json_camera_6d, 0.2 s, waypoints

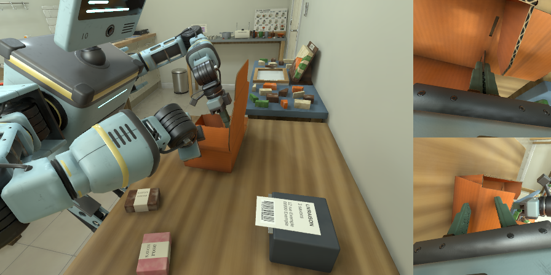R -39 19 656, 12 20 97, -26 -94 23, 45. L 83 -50 848, 42 83 37, 26 -50 83, 2. Base. Camera 438, -5 -86 -51
{"right": {"position": [-0.039, 0.019, 0.656], "rotation": [-0.957, 0.282, 0.064, -0.261, -0.939, 0.226], "gripper": 0.045}, "left": {"position": [0.083, -0.050, 0.848], "rotation": [-0.868, 0.255, 0.426, 0.258, -0.501, 0.826], "gripper": 0.002}, "base": [0.000, 0.000, 0.000]}

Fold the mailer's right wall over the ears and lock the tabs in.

{"right": {"position": [-0.058, 0.020, 0.662], "rotation": [-0.900, 0.415, -0.131, -0.435, -0.864, 0.254], "gripper": 0.045}, "left": {"position": [0.084, -0.045, 0.852], "rotation": [-0.869, 0.254, 0.425, 0.258, -0.500, 0.826], "gripper": 0.000}, "base": [0.000, 0.000, 0.000]}
